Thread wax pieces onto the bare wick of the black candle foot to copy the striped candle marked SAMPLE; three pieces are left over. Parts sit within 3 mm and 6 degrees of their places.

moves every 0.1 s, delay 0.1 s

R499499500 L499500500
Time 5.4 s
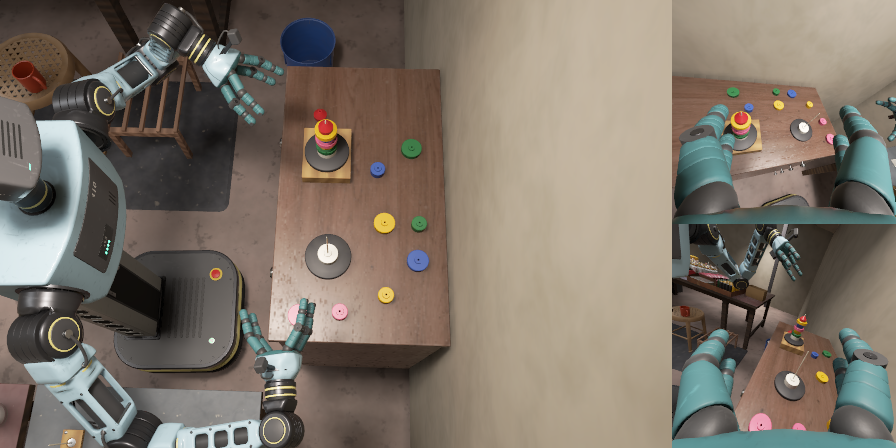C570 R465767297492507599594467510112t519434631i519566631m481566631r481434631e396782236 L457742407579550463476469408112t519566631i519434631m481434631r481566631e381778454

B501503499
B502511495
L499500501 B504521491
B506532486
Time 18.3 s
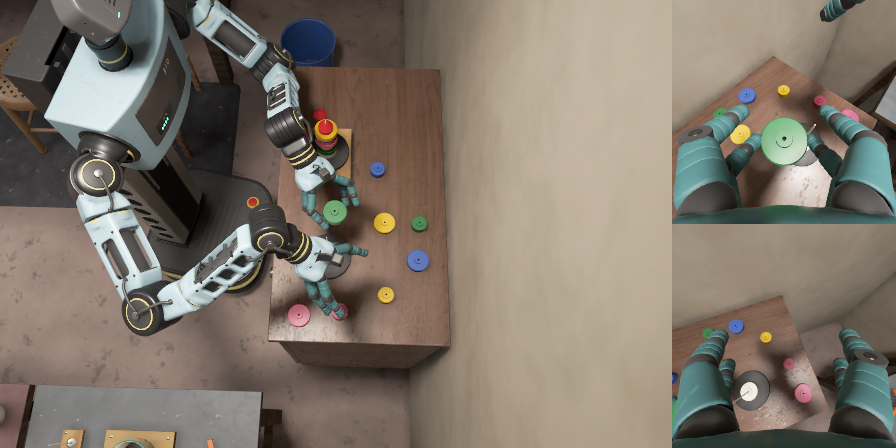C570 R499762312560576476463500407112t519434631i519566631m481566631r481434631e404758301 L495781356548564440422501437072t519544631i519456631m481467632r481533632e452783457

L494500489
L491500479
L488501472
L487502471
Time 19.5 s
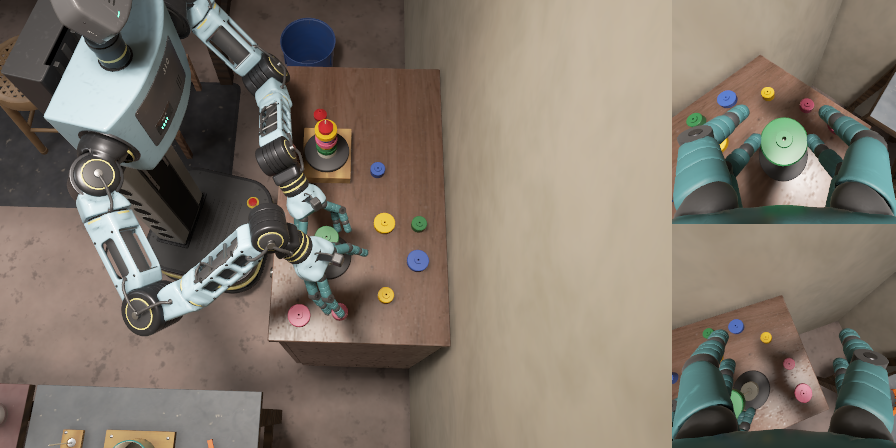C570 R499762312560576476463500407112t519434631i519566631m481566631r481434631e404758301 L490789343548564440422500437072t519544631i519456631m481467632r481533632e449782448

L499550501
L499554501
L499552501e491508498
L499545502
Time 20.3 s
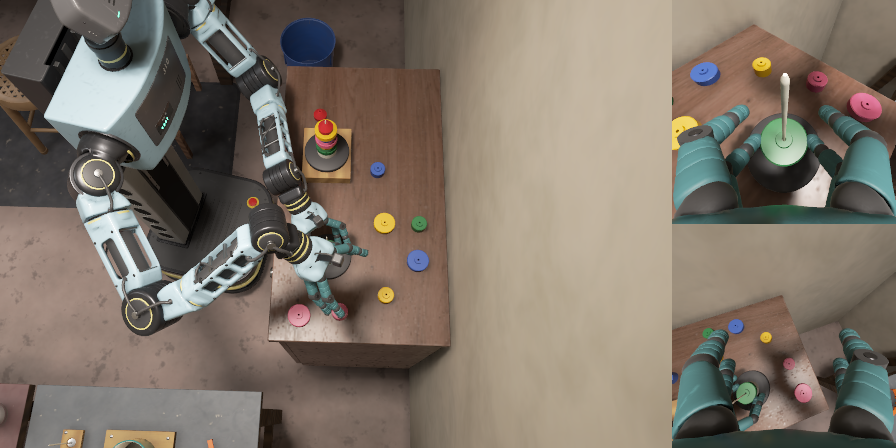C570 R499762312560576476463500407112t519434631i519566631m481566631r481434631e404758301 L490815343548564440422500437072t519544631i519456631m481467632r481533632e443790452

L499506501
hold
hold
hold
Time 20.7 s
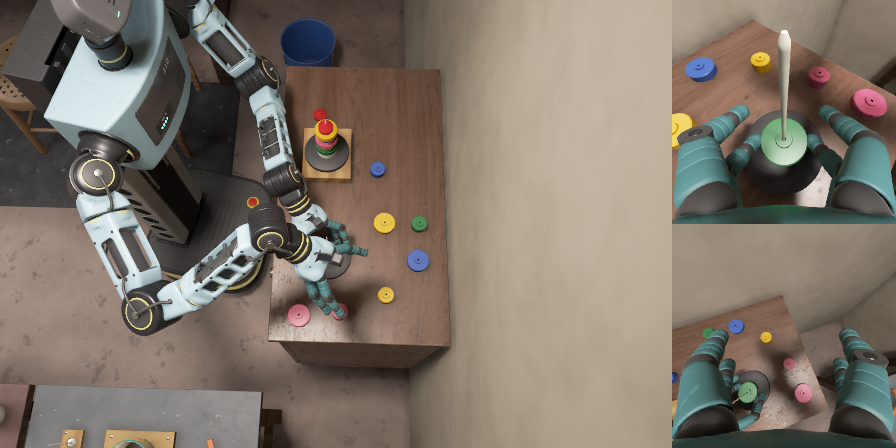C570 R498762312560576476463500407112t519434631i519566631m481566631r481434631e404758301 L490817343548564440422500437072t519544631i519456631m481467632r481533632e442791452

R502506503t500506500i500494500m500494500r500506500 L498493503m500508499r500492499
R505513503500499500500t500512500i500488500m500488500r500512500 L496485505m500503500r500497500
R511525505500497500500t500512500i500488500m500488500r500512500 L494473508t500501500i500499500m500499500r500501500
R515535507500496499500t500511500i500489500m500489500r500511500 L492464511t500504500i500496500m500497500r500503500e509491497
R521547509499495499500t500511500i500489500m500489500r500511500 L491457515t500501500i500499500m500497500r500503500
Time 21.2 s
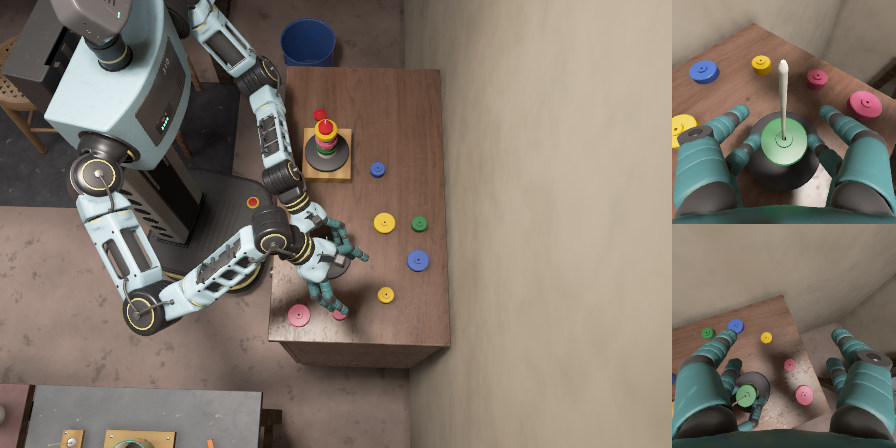C570 R500766312560576477464500407095t519445631i519556632m481556632r481444632e404760302 L489814344548564440422500437072t519544631i519456631m481466632r481534632e443791453

R525556510499494498500t500511500i500489500m500489500r500511500 L490454518t500498500i500501500
R528562510499493498500t500511500i500489500m500489500r500511500e504522512 L490454521m500490499r500509499
R529565510499493498500t500505500i500489500m500489500r500511500e506521514 L489456524t500499500m500491499
R530566510500493498500t500504500i500496500m500496500r500504500e509521516 L489458528m500494499
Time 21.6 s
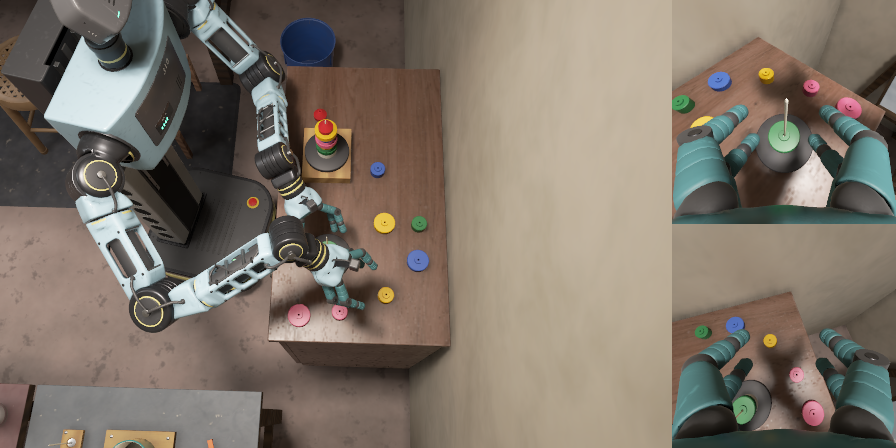C570 R508781314563575480470499405069t519458631i519544632m481544632r481456632e404765304 L487800348548564440422500438073t519544631i519455631m481462632r481538632e445790455

R529566510500493498500t500504500i500496500m500496500r500504500e512521519 L488460531
R527563510499493498500i500495499m500495499r500505499e514520521 L488463535501501500500r500501500
R524557509499494498500t500511498i500482497m500482497r500518497e514517521 L487465539501502501500
R520547508499495498500t500504499i500494499m500494499r500506499 L486466548502504501500
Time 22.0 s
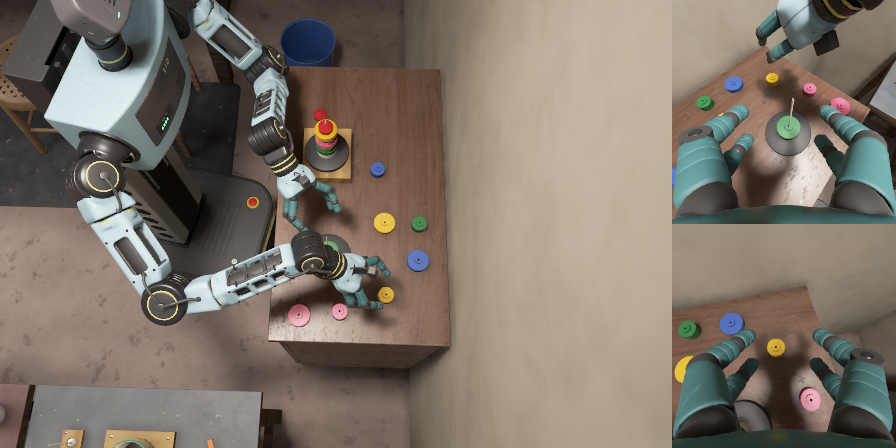C570 R518801317565575484477500403057t519463631i519537631m481537631r481463631e407771309 L483788357548563439422500438072t519544631i519456631m481456631r481544631e448789460

R515536507499496498500t500498500i500503500m500503500r500497500 L484467556504507502500e511494526
R509525506r500492501 L483471565505509502500e510495533
R505516504i500506501m500506501 L483475571505509502500e508496538
R502509503500499499500 L483481575505509502500e502498543
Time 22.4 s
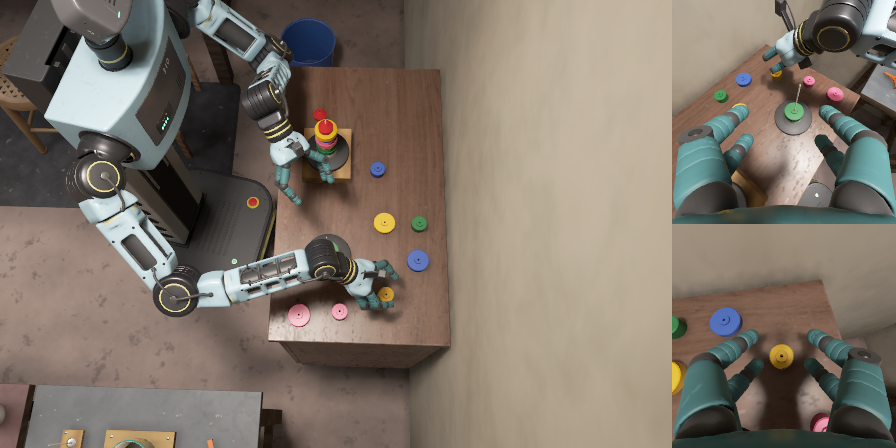C570 R524814318566574487481499402051t519465631i519533631m481533631r481467631e410775314 L479777372544566438418500442072t519544631i519456631m481456631r481544631e450788469

L483486577505509502500e497499547
R499501502 L484492578505509502500e491500551
L486498579505509502500
L489507579505509502500
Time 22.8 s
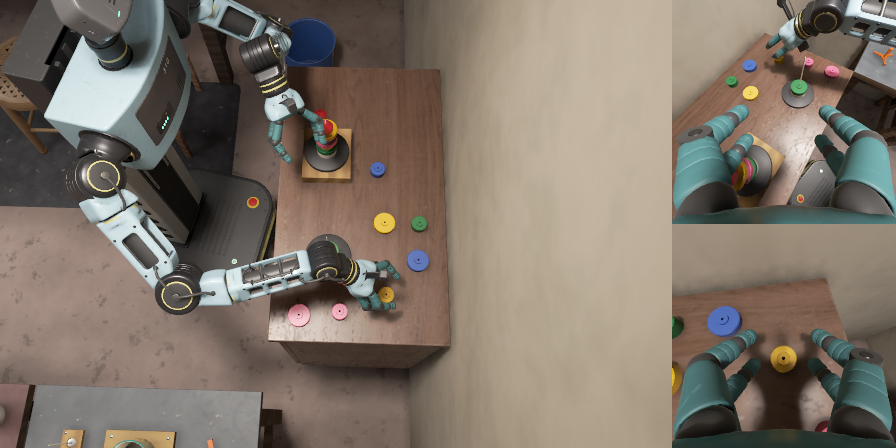C570 R525816319567573487482499402055t519464631i519536631m481536631r481465631e411776315 L475772395536569437413501451072t519544631i519456631m481456631r481544631e449789485

L494515577505510503500
L499527574505511503500
L501537571505510503500
L503547565505509502500e442500544
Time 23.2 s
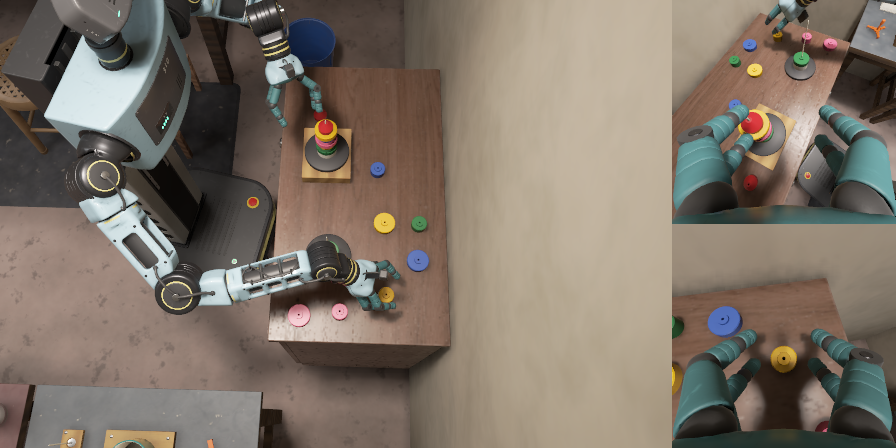C570 R525816319567573488482499402055t519464631i519536631m481536631r481465631e411776315 L473775418528572437408501460072t519544631i519456631m481456631r481544631e438790506

L506555558505508501500e445501532
L511562549505508501500
L514567543505508502500
L516568537504507502500
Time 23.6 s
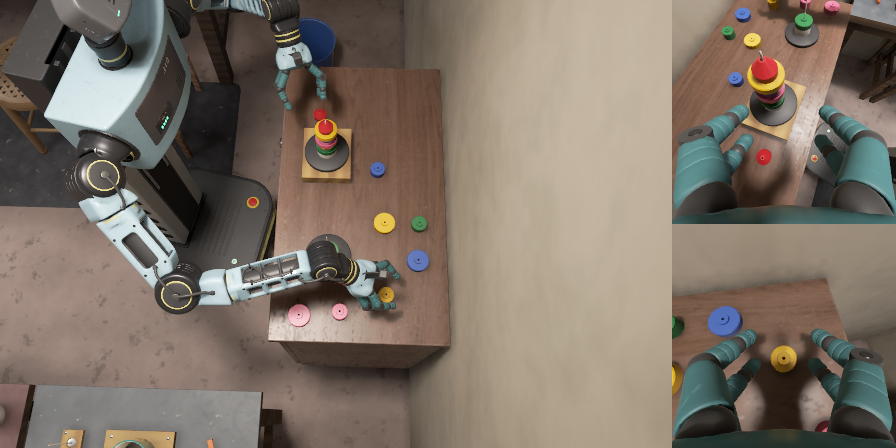C570 R525816319567573488482500402055t519464631i519536631m481536631r481465631e411776315 L475792437520576438404501470072t519544631i519456631m481456631r481544631e415790521

L515565532504507501500
L513555526503505501500
L510544520503504501500
L506530514
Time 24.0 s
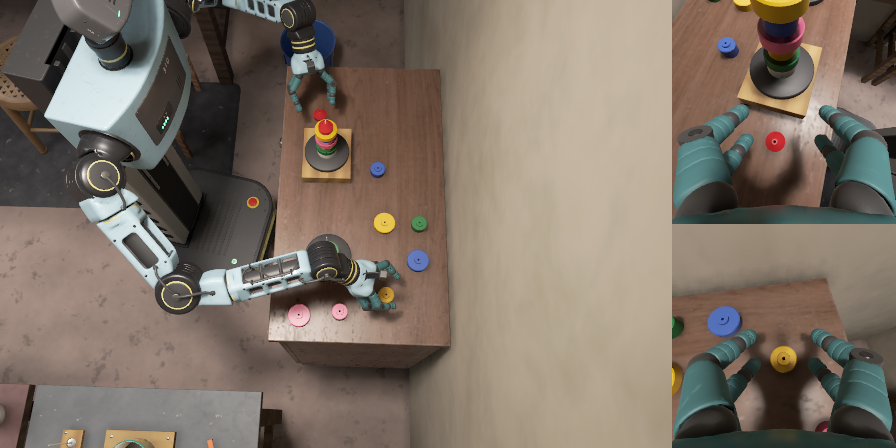C570 R525816319567573488482500402055t519464631i519536631m481536631r481465631e411776315 L480810445515578439403500477072t519544631i519456631m481456631r481544631e410790522

L503519509
L501511506501501500500
hold
hold
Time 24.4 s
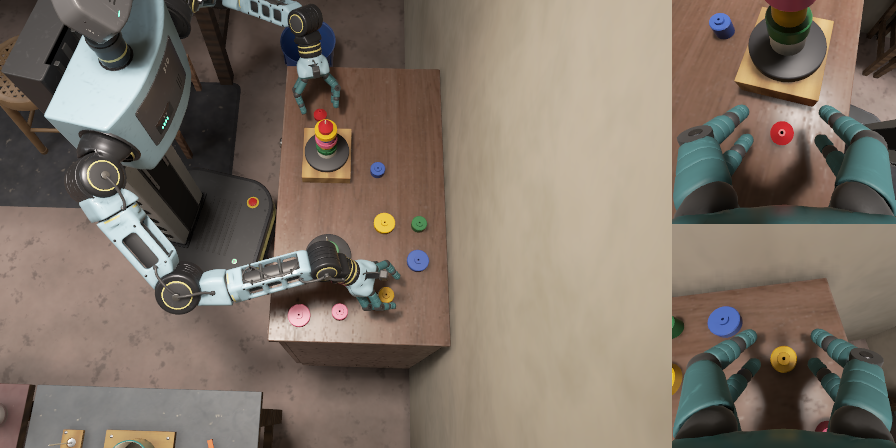C570 R525816319567573488482499402055t519464631i519536631m481536631r481465631e411776315 L482817448513579440402500479072t519544631i519456631m481456631r481544631e410790522

hold
hold
R501505501
R504511501
R505518501
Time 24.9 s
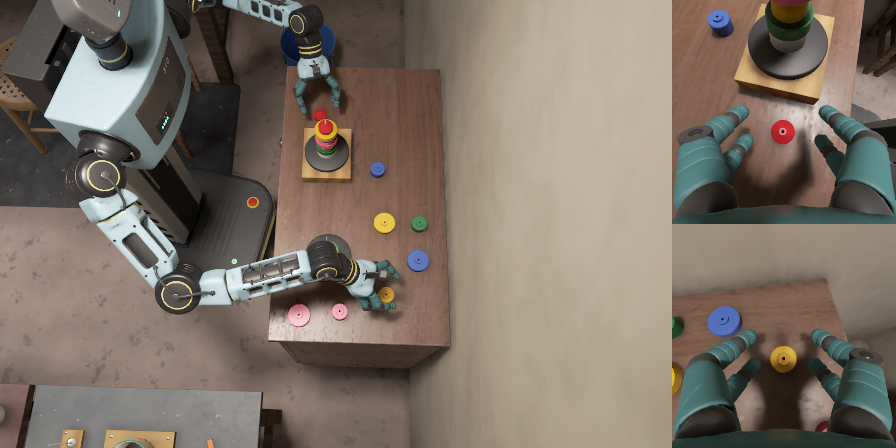C570 R525816319567573488482499402055t519464631i519536631m481536631r481465631e411776315 L482818448512580441402500480072t519544631i519456631m481456631r481544631e410790522

R505523501
R503523501
R501521501
R499514501
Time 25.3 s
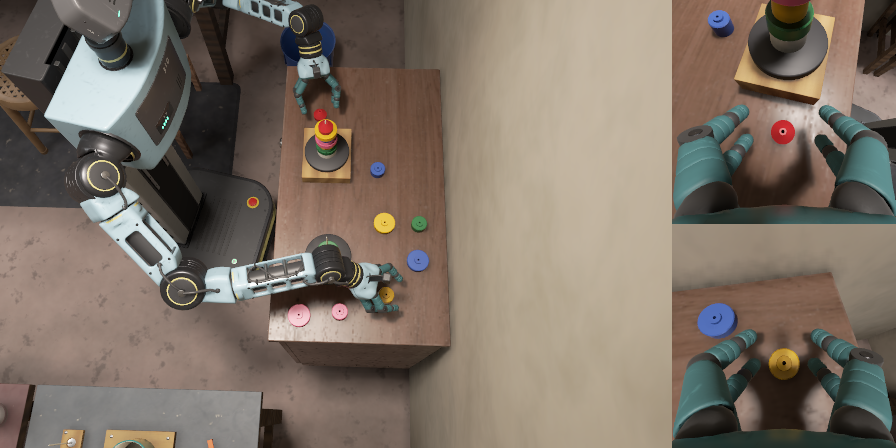C570 R527822318567573488482500402055t519464631i519536631m481536631r481465631e413777317 L482818448512580441402500480072t519544631i519456631m481456631r481544631e410790522

hold
R498503502
hold
hold
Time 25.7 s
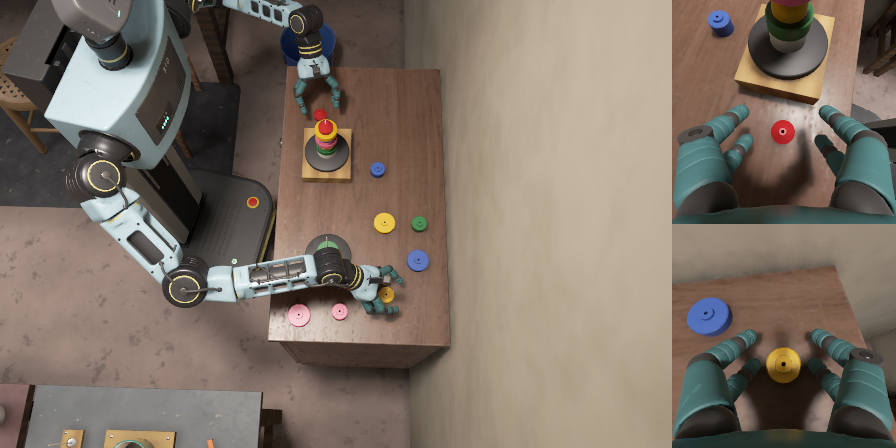C570 R527826318567573488482499402055t519464631i519536631m481536631r481465631e413778319 L482818448512580441402500480072t519544631i519456631m481456631r481544631e410790522

hold
Rm500493500r500509500
Rm500490500r500510500
Rm500490500r500510500
Rm500490500r500509500
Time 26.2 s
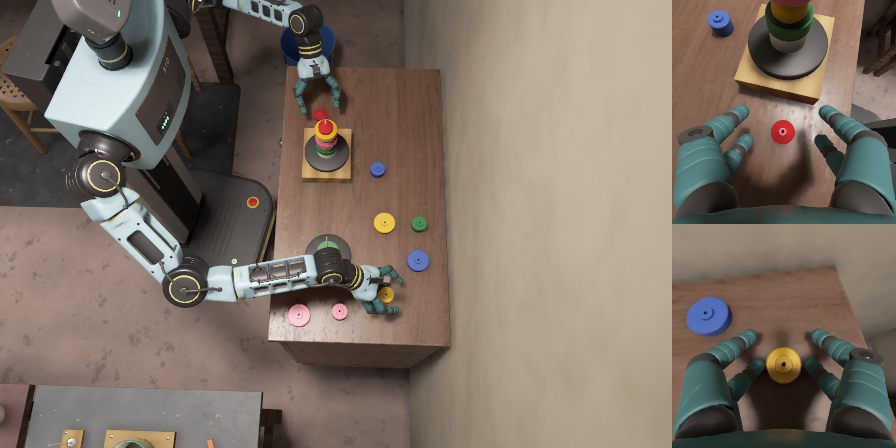C570 R527826318567573488482499402055t519464631i519536631m481529631r481472631e413779319 L482818448512580441402500480072t519544631i519456631m481456631r481544631e410790522

Rm500492500r500508500
Rm500490499r500509500
Rr500510499
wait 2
R498494502
R497487503m500490498
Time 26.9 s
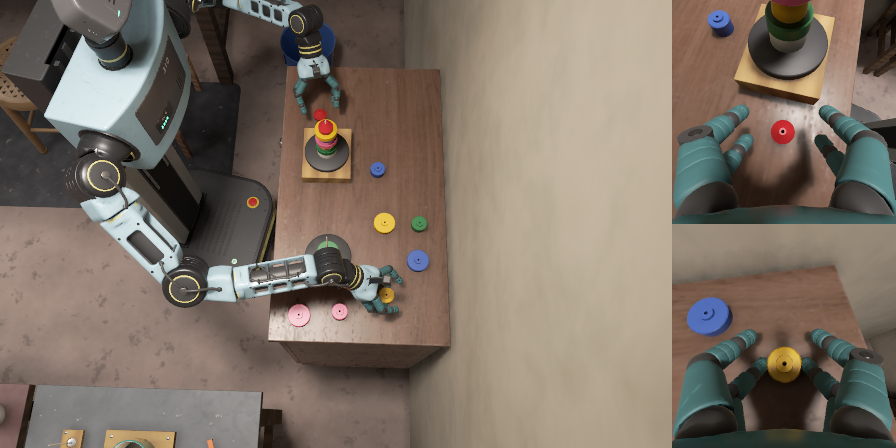C570 R527826318567573488482500402055t519464631i519536631m481526632r481475633e413778319 L482818448512580441402500480072t519544631i519456631m481456631r481544631e410790522

R492475506
R486465510e496491489
R478456515e491489484
R471449520500499500500
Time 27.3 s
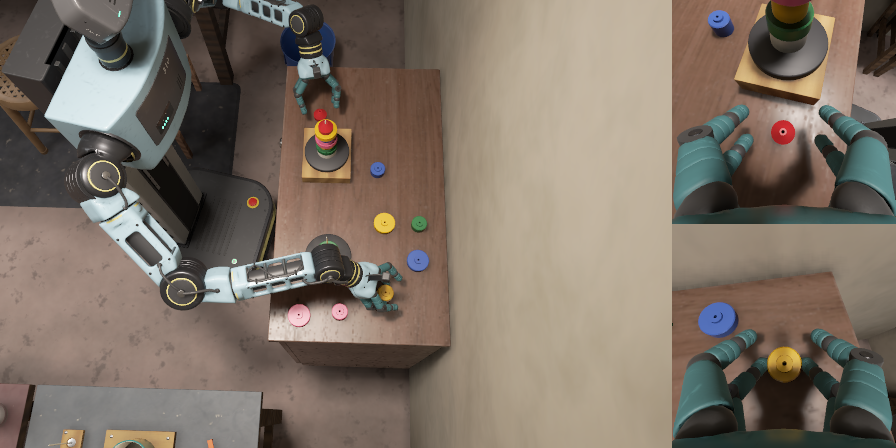C570 R525818320567573487482499402055t519464631i519536631m481526632r481475633e410777315 L482818448512580441402500480072t519544631i519456631m481456631r481544631e410789522

R466446524
R462445527500498501500
R460446528500498501500
R459448528500498501500
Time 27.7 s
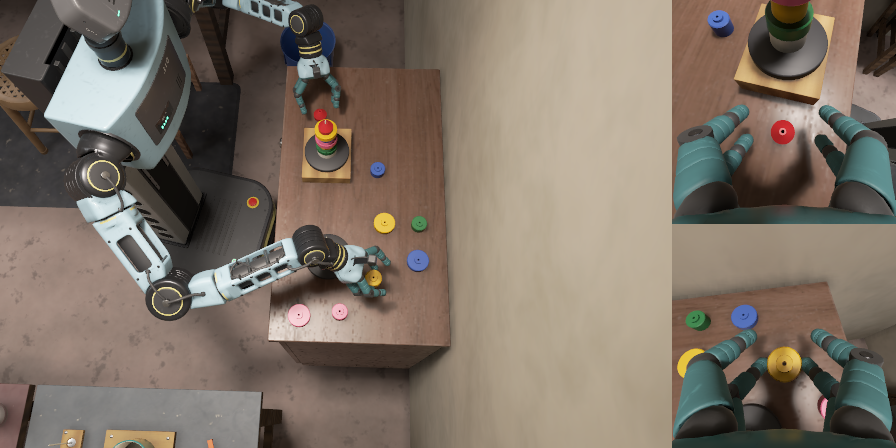C570 R517804326568573488483500401055t519464631i519536631m481526632r481475633e406774310 L482818448512580441402500480072t519544631i519456631m481456631r481544631e410789522

R460452527500498501500
R463457525e494487489
R470464522500498500500
R477472517
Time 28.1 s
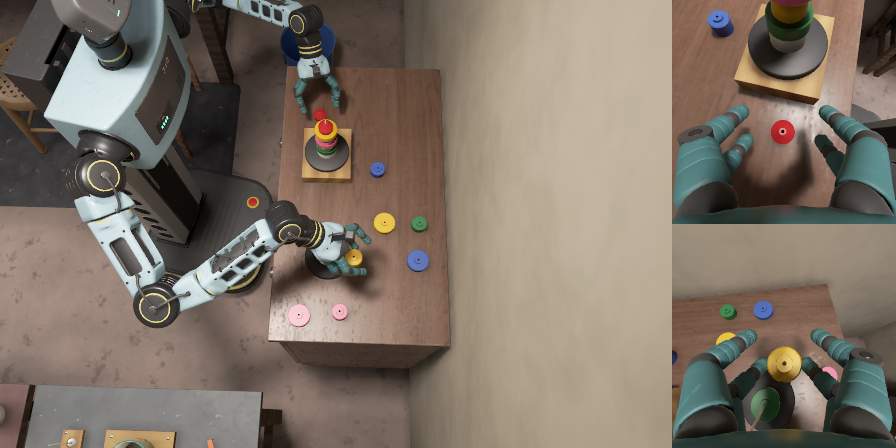C570 R505789334568573489485500401055t519464631i519536631m481526632r481475633e403771306 L482818448512580441402500480072t519544631i519456631m481456631r481544631e410789522

R484481513
R490488508
R494494505
hold
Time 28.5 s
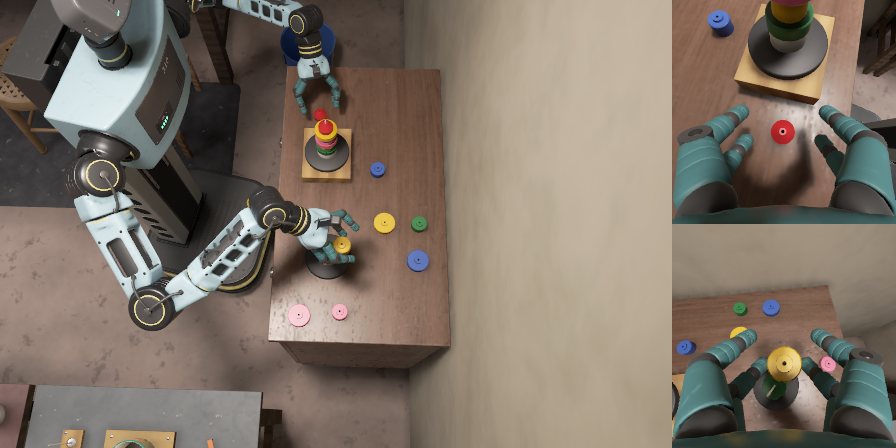C570 R499782338568573490486500401055t519464631i519536631m481526632r481475633e402769305 L482818448512580441402500480072t519544631i519456631m481456631r481544631e410789522

hold
hold
R494499506
R488499510
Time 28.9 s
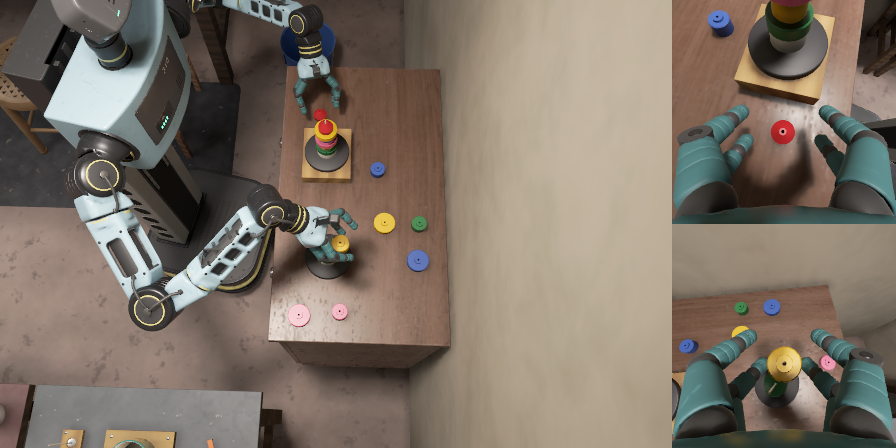C570 R499781338568573490486500401055t519464631i519536631m481526632r481475633e402768305 L482818448512580441402500480072t519544631i519456631m481456631r481544631e410789522

R481499515
R477500519
R479504518
R484509514
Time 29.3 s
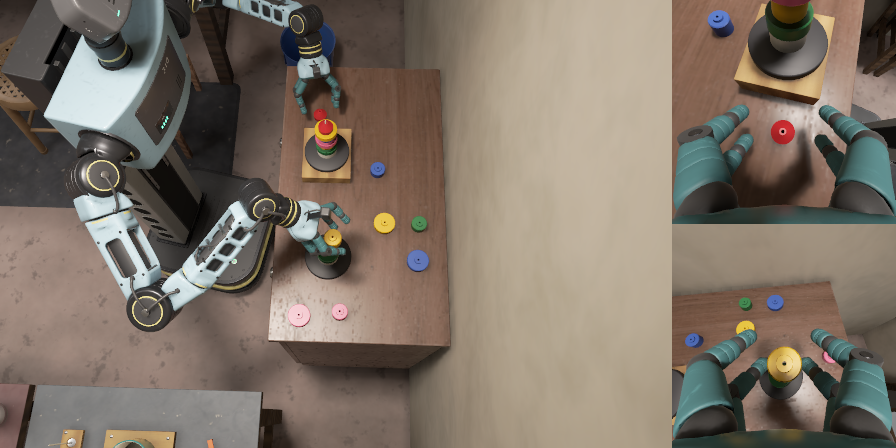C570 R494781342568573490486500401055t519464631i519536631m481526632r481475633e401769304 L482818448512580441402500480072t519544631i519456631m481456631r481544631e410789522

R490515509500500501500
R494518505
R497522503
R498527502
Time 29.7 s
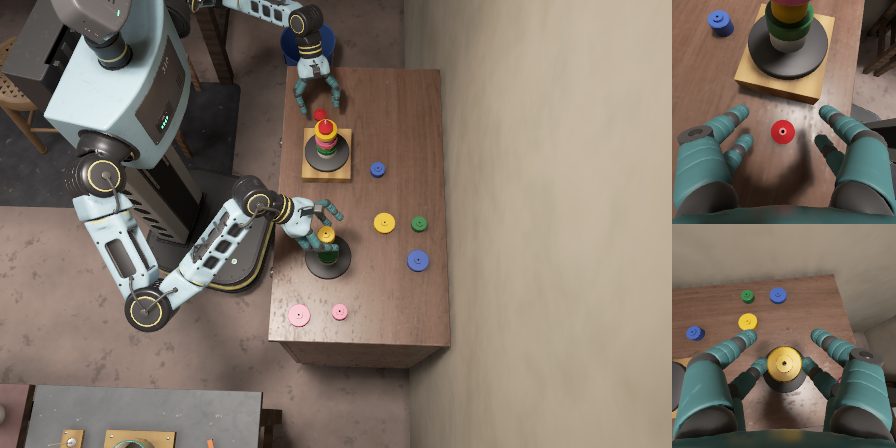C570 R491785345568573490486500401055t519464631i519536631m481526632r481475633e399771304 L482818448512580441402500480072t519544631i519456631m481456631r481544631e410789522

R499536501
R499544501e486509499
R499549501
R499550502
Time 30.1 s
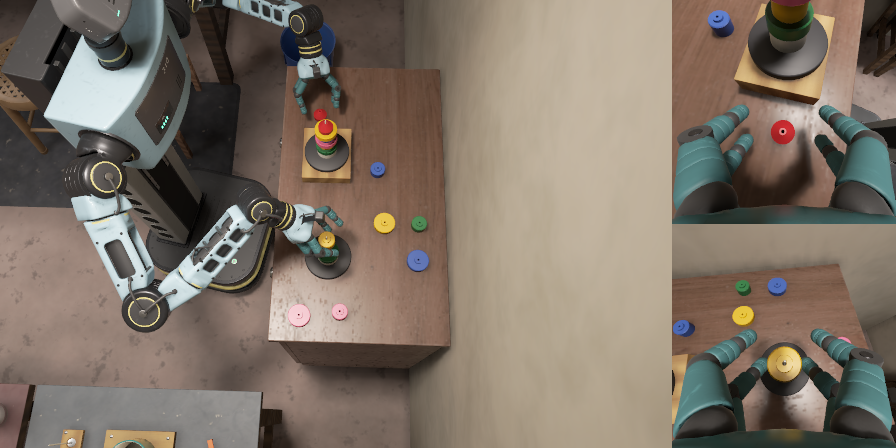C570 R491798344567573490486500401055t519464631i519536631m481526632r481475633e395774305 L482818448512580441402500480072t519544631i519456631m481456631r481544631e410789522

R498544502
R498535502
R498526502
R499519502
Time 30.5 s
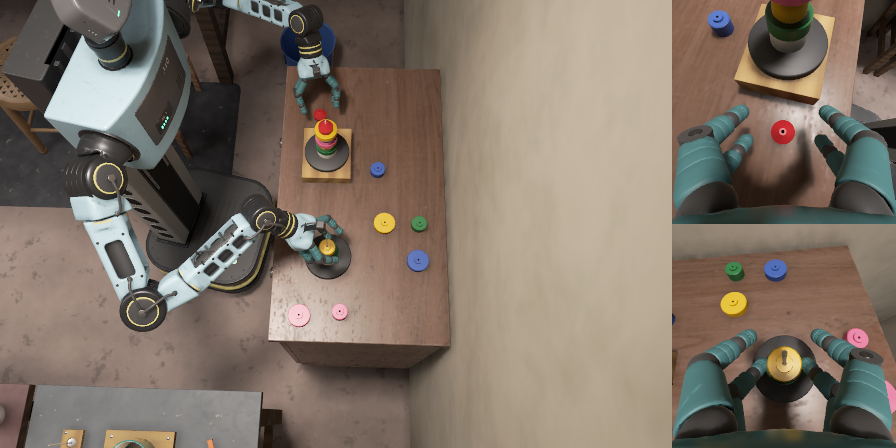C570 R491809344567573490486500401055t519464631i519536631m481526632r481475633e393777305 L482818448512580441402500480072t519544631i519456631m481456631r481544631e410790522

R499513501
hold
hold
hold
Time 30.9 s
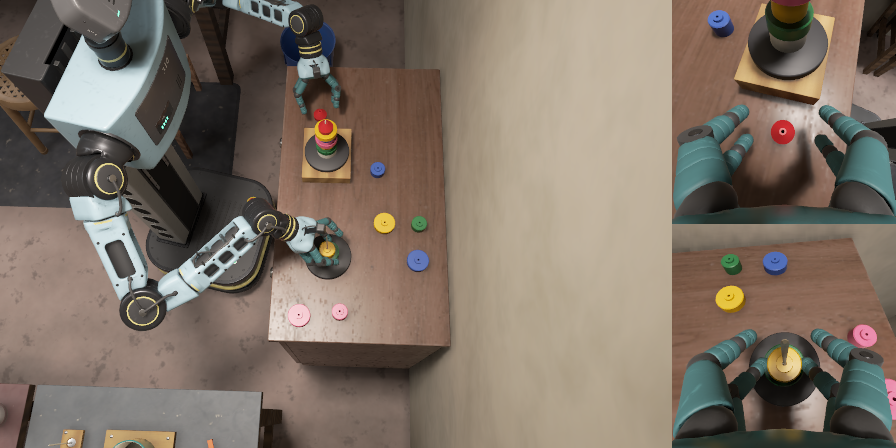C570 R491813344567573490486500401055t519464631i519536631m481526632r481475633e391778306 L482818448512580441402500480072t519544631i519456631m481456631r481544631e410790522

hold
R492499503m500495499r500505499
R484496503m500499500r500499500
R472493502t500498500i500502500m500502500r500498500
R463491499t500495500i500505500m500505500r500496500e476482483
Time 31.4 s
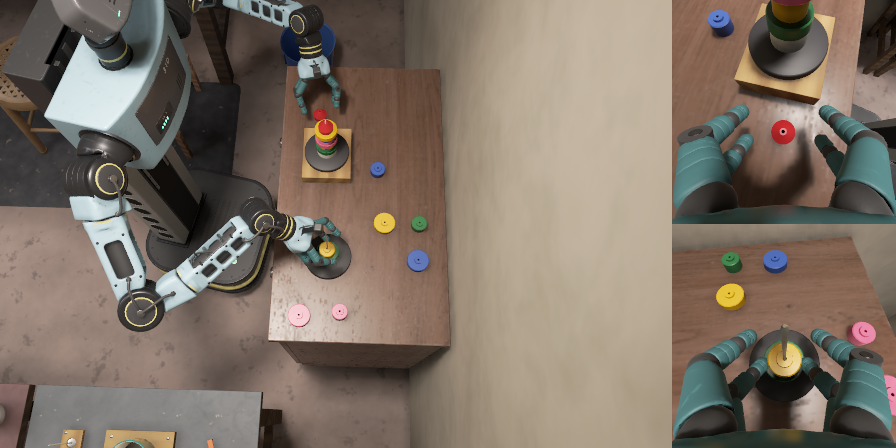C570 R488812345567573490486500401055t519464631i519536631m481526633r481474633e390778306 L482818448512580441402500480072t519544631i519456631m481456631r481544631e410790522

R458492491t500489500i500512500m500518499r500483499
R459494483t500492500i500508500m500518499r500481499
R465498473500504501500t500497500i500504500m500513499r500486499
R472501465500509502500r500493499
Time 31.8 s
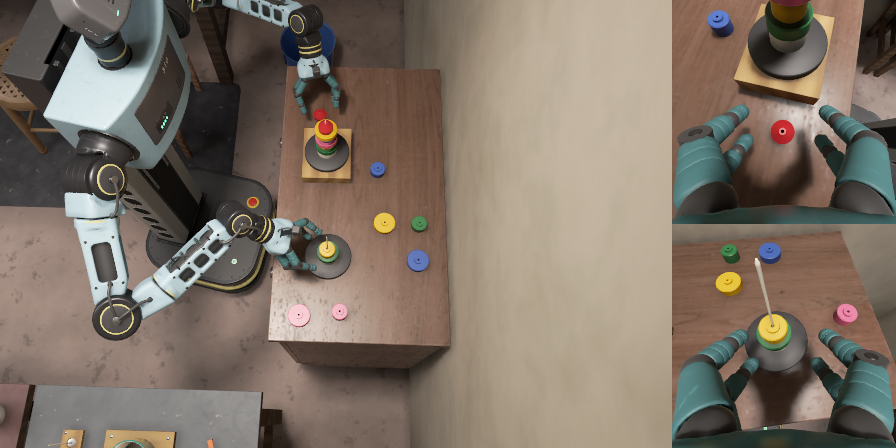C570 R476810341568573490486500401073t519455631i519545631m481541632r481459632e381772300 L482818448512580441402500480072t519544631i519456631m481456631r481544631e410789522

R480506453501516504500m500502499r500498499
R487509444501520505500m500500499
R494512439501522505500
R499513439501520504500
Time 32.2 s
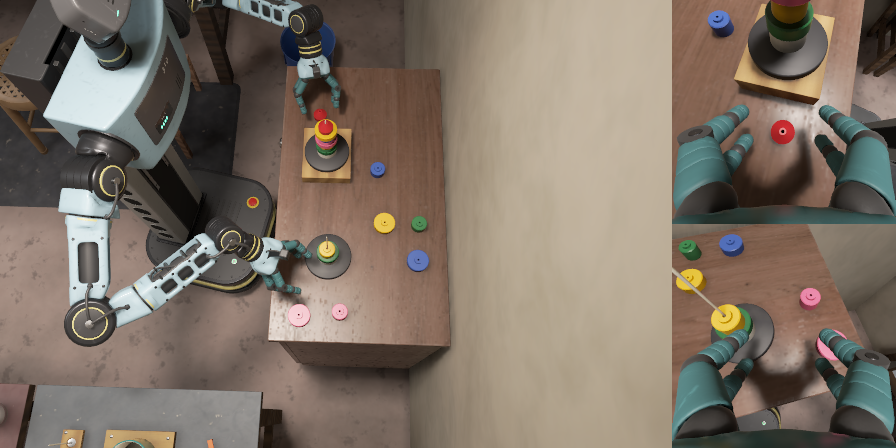C570 R470812324562576479468500405073t519456631i519545631m481544631r481456631e372761295 L482818448512580441402500480072t519544631i519456631m481456631r481544631e410789522

R502512447500517503500
R502511458500513502500
R501508472500509502500
R501505483
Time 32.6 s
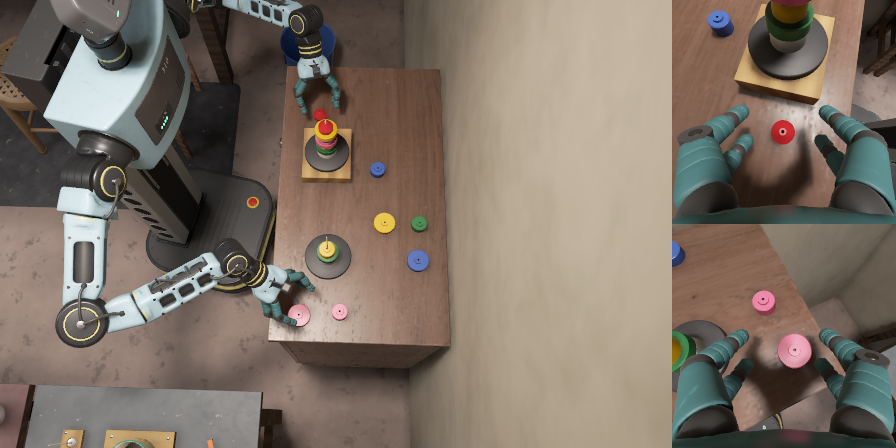C570 R470815310556578471454500411073t519456631i519545631m481544631r481456631e371759295 L482818448512580441402500480072t519544631i519456631m481456631r481544631e410789522

hold
hold
R499500500
hold
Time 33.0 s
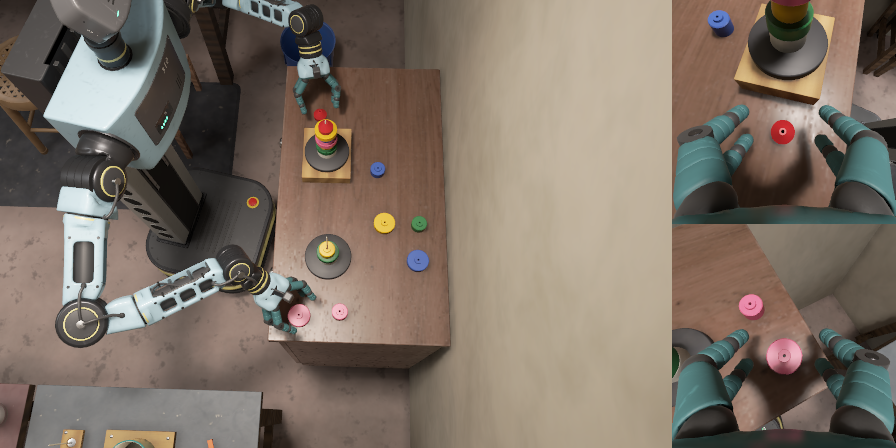C570 R471816307554578470452500412073t519456631i519545631m481544631r481456631e371759294 L482818448512580441402500480072t519544631i519456631m481456631r481544631e410789522

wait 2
R502506500
R504512499
R506519497e509513504
R506523497
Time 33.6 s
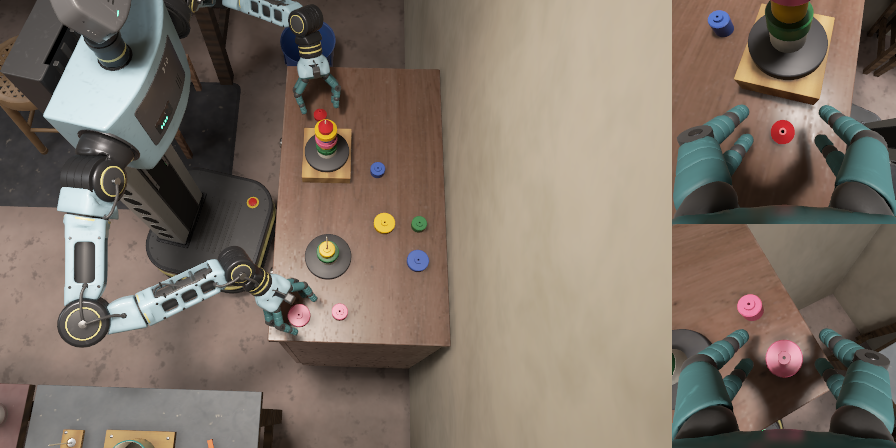C570 R472818306554578470452500413073t519456631i519545631m481544631r481456631e371760295 L482818448512580441402500480072t519544631i519456631m481456631r481544631e410789522

R504524498
R502522500
R500516501
hold
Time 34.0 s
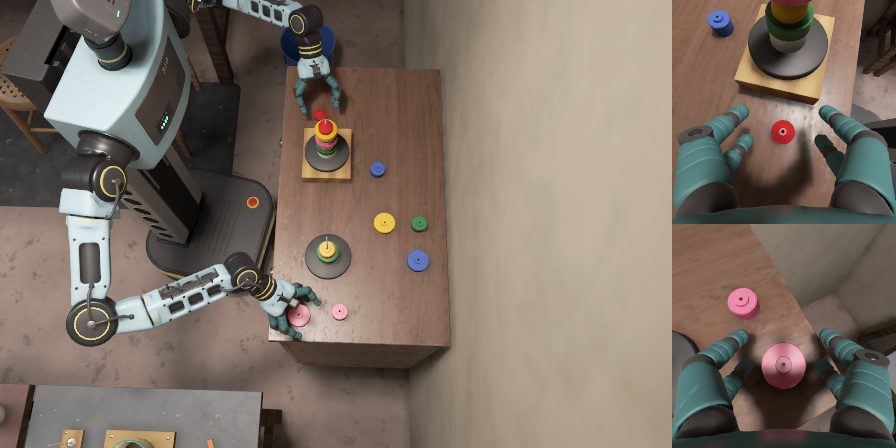C570 R473825305554578470452500413073t519456631i519545631m481544631r481456631e373763296 L482818448512580441402500480072t519544631i519456631m481456631r481544631e410789522

hold
hold
hold
hold
Rm500487500r500514500
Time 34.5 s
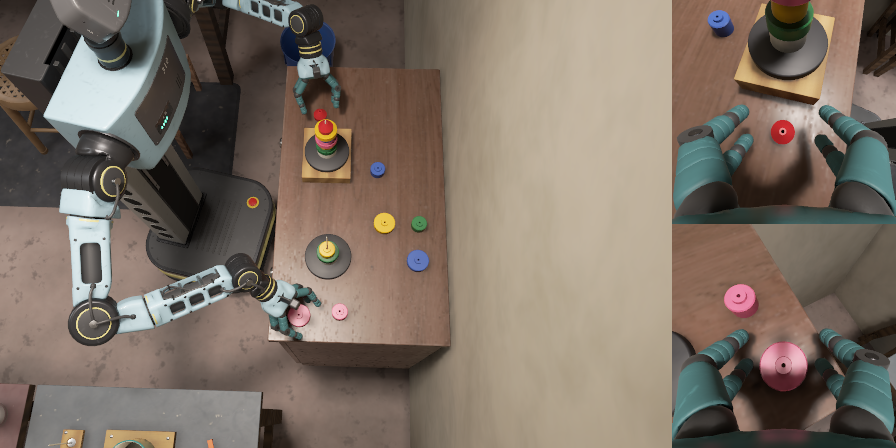C570 R474827305554578470452500412073t519456631i519545631m481544631r481456631e373765296 L482818448512580441402500480072t519544631i519456631m481456631r481544631e410789522

hold
Rm500488500r500513500
Rm500493500r500508500
Rm500489500r500512499
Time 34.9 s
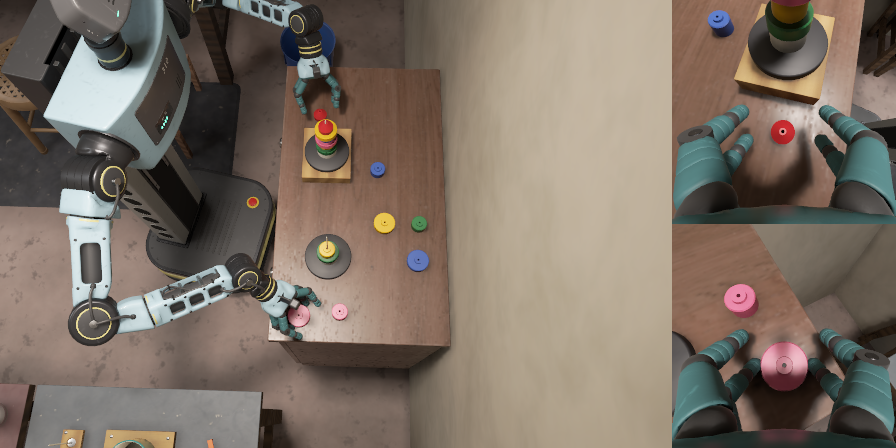C570 R474827305554578470452500412073t519456631i519545631m481534631r481466632e373765296 L482818448512580441402500480072t519544631i519456631m481456631r481544631e410789522

Rr500513499
hold
Rr500512498
hold
hold
hold
R499500501
R499500500
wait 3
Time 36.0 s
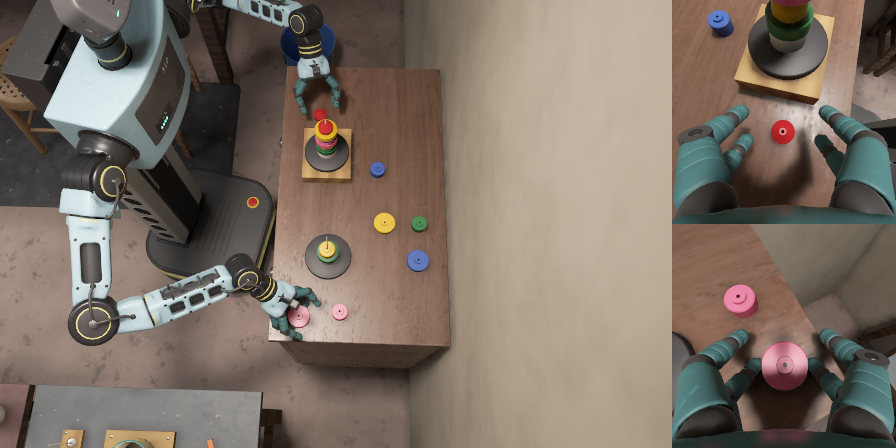C570 R474827305554578470452500413073t519456631i519545631m481534632r481467632e373765296 L482818448512580441402500480072t519544631i519456631m481456631r481544631e410789522

hold
R499494502
R499487502
R500474504
R501462508
R502450514500496500500
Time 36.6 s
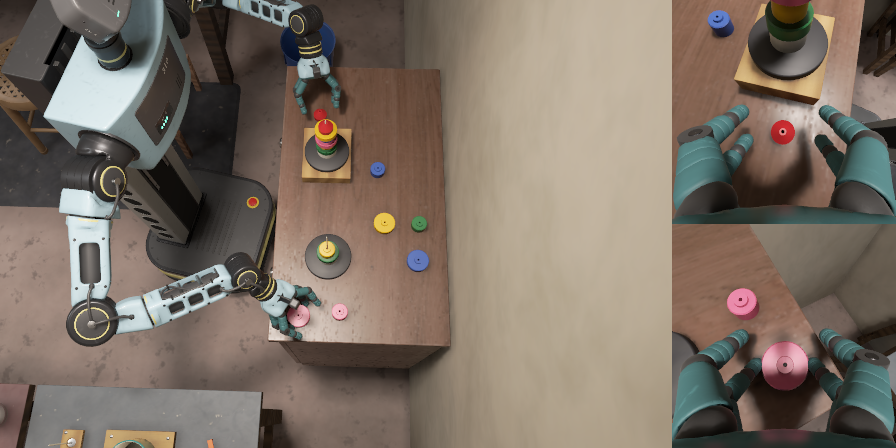C570 R474824305554578470452500413073t519456631i519545631m481535632r481467632e373763296 L482818448512580441402500480072t519544631i519456631m481456631r481544631e410789522

R504443520500492500500
R506439528500489500500
R508440535500488500500
R510444542500488500500
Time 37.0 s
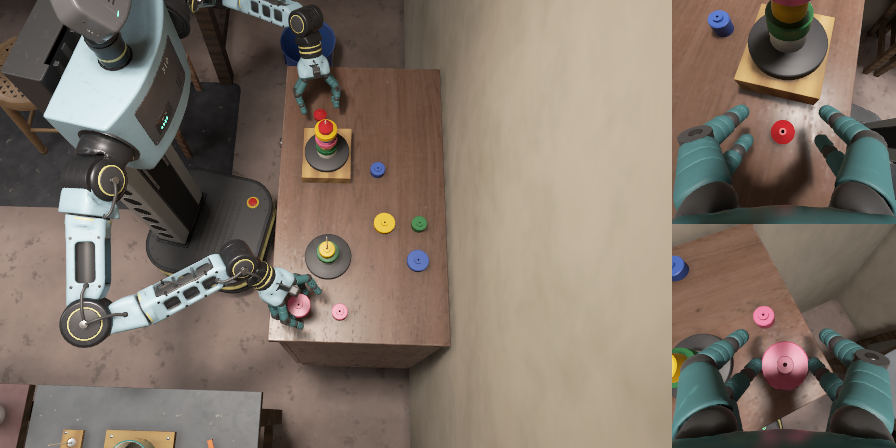C570 R475807310556578473457500410073t519456631i519545631m481535632r481468632e374759294 L482818448512580441402500480072t519544631i519456631m481456631r481544631e410789522

R512448547500488500500
R512454549500488500500e537513509
R512461547500489500500e538512510
R510469540499491500500
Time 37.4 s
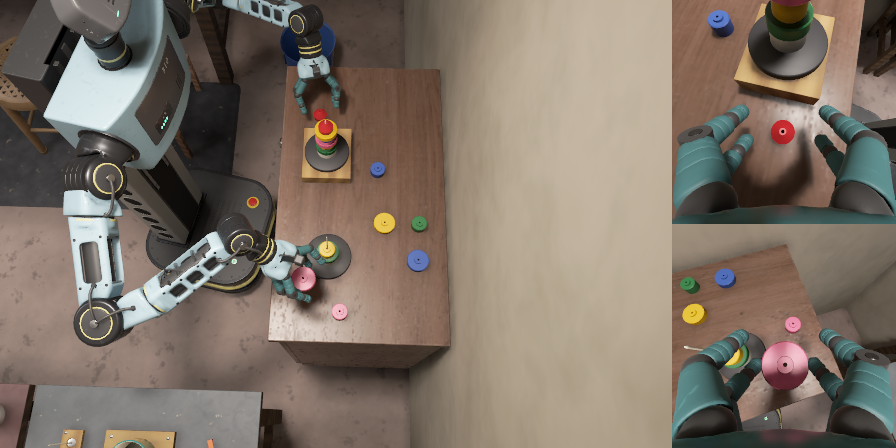C570 R479791323559578480468500405073t519456631i519545631m481535632r481468632e382762296 L482818448512580441402500480072t519544631i519456631m481456631r481544631e410789522

R508478532500493500500
R505485523
R502491515500497500500
hold
